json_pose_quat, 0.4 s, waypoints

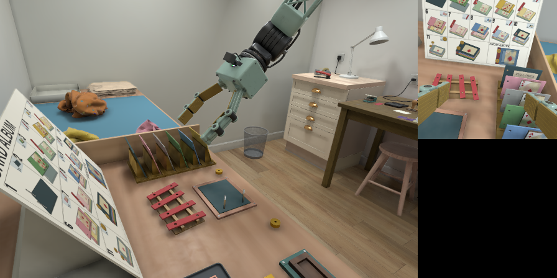R 649 -750 971, 73 -1 -69, 0 -100 2, 144. Base. Camera 927 -168 1218, -45 -80 -40, -88 48 3
{"arm": {"position": [0.649, -0.750, 0.971], "rotation": [0.009, 0.918, 0.003, 0.396], "gripper": 0.144}, "base": [0.000, 0.000, 0.000]}

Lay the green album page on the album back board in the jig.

{"arm": {"position": [0.647, -0.865, 0.935], "rotation": [0.001, 0.843, -0.003, 0.537]}}
